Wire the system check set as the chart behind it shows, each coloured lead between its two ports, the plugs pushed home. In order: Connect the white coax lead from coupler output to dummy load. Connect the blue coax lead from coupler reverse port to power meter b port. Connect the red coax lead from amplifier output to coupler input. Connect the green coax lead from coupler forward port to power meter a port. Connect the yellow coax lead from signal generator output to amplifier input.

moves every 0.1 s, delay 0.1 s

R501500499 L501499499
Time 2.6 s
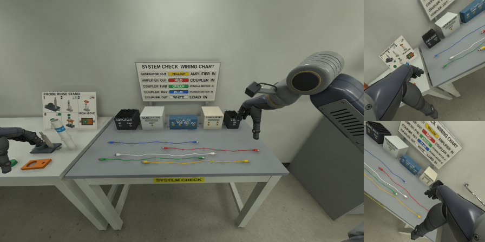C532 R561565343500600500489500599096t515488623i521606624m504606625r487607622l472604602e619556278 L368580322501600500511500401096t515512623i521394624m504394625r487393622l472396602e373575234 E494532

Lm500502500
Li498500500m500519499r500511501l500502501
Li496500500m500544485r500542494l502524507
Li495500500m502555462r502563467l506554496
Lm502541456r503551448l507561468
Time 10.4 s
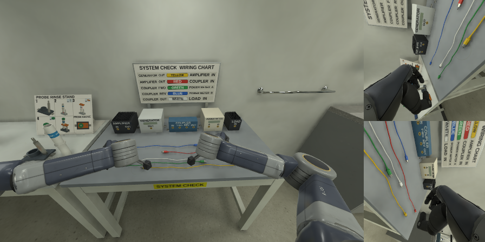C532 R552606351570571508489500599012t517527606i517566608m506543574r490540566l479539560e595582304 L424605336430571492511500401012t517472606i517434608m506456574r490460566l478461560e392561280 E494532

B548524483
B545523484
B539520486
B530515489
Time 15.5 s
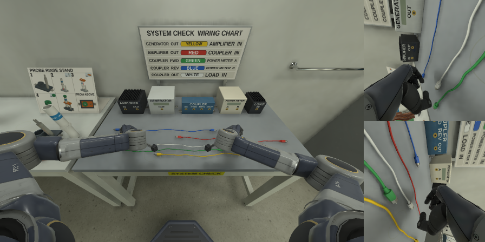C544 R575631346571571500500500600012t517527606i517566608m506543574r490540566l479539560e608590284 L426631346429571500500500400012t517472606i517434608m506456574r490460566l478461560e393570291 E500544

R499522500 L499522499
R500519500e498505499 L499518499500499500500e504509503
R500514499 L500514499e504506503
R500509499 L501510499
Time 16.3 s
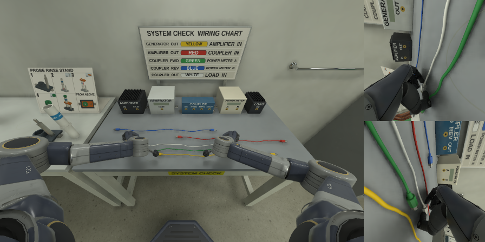C544 R575642347571571501500499600012t516528606i517566607m506543574r490540566l479539560e607594283 L426642347429571500501500400012t517472606i517434607m506456574r490460566l478461560e395576292 E500544

Li500500501
R498502499t502500501 L501502499t502500501
R498501499 L501500499
R498500499
R498501499500499500500 Lt502501501
hold
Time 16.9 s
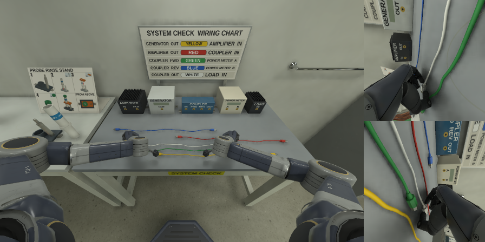C544 R574641347571571500500500600012t517528606i517566608m506543574r490540566l479539560e607594283 L426642346429571499501500400012t517472606i517434608m506456574r490460566l478461560e395575292 E500544

hold
Rt502502500i500498500 Lt502499500i500502500
Rt501505500i500495500 Lt501495500i501505500
Ri501495500
R500501498i501495500 Li501505500
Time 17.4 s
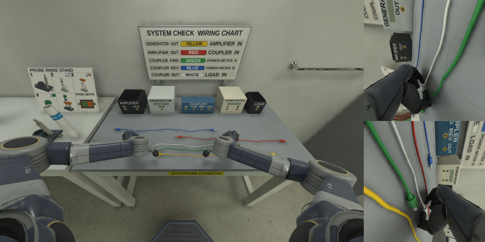C544 R574641347571571501499499600008t517530606i518564608m506543574r490540566l479539560e607594283 L426641346429571499501500400009t517470607i518436608m506456574r490460566l478461560e395575292 E500544

R500501498i501495500 L500501498i500505500
Rt500502500i500495500 Li500505500
Ri500495500 Lt500498500i500505500
Rt501500500i500499500 Lt501499499i501503499
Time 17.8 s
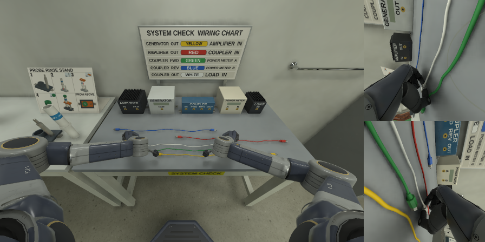C544 R574641347571571501499499600004t517533607i518560608m506543574r490540566l479539560e607594283 L426641346429571500501500400004t517467606i518440608m506456574r490460566l478461560e395575292 E500544

Rt501503498i501495498m500500499r500500499l500500499 Lt501494497i502508496m500500497r500499498l501500498
Rt502508495i502492495m500500497r500500497l500500497 Lt501489494i502512493r500500497
Rt501510495i502489494l501500497 Lm500500497l501500497
R499495499m500500497r500500497 L501495498t501489495m500500497r500500497
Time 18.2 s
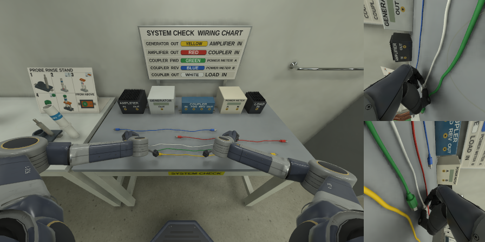C544 R574641347571571501499499600002t518534606i519559607m506543572r490540564l478539558e607594283 L426641346429571499501500400002t517466606i518442608m506456571r490460564l479461558e395575291 E500544

R497486499t501511495i502489494m500500497r500500497l501501498 L503486498m500500497r500500497l501500497
R496475499t501509496i502491496m500500497l501500498 L505475500500501500500t501491496i502510495m500500497r500500497
R494469499500498500500t500505498i501494498m500500497r500500497l500500498e500486508 L507468500500502500500t500495498i501507497m500500497r500500497l500500498e498482503
R490467501500493500500t500504498i501495498m500500497r500500497l500500498e502483508 L510467500500507500500i501506497m500500497r500500497l500500498e498479501
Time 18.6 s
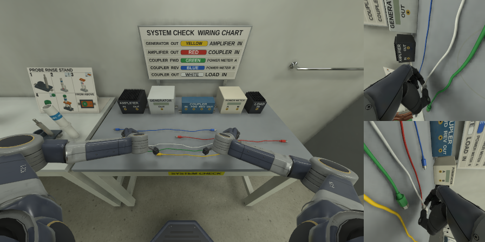C544 R573634346571571501498500600002t518534606i519558608m506543568r490540561l479540555e607593283 L427634346429571500500500400002t518466606i518442608m506456568r491460560l480461555e394573291 E500544

R486469503500487500500m500500497l500500498e504483505 L514470503500513500500m500500497l500500498e496479498
R484475504500484500500i501495497m500500497r500501497l500501498e506485501 L515475504500517500500m500500497r499499498l500499498
R485480504500482500500l500501498e508486497 L515480505500518500500m500499498
R485483504500481500500m500501498e510487494 L515484505500519500500
